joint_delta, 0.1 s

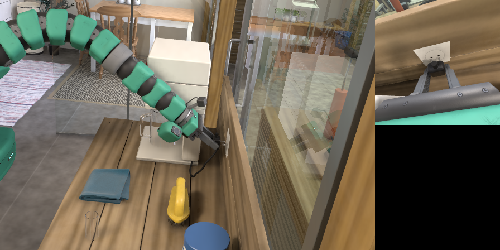R joints 12 13 -20 21 -64 -2 -84, 807 70 988, 80 1 -60, 0 -100 -1, 35. Torso joints 298. Camera 682 -1066 1579, 3 90 -43, 99 2 10

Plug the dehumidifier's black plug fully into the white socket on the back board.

R494503510497488503495490
